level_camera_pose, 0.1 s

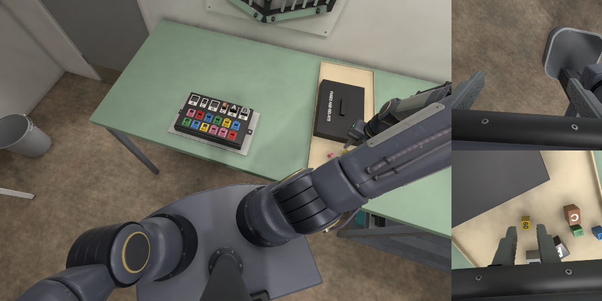R 466 686 314, -1 100 0, 80 1 -60, 26. L -496 388 16, 0 100 0, 94 0 35, 110. Base. Head -15 66. Camera 745, 0 91 41, 100 0 0
R616672328499600500580501440026 L376597254500600500594500535110 B500500500 E500500

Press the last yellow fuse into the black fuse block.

R616672329
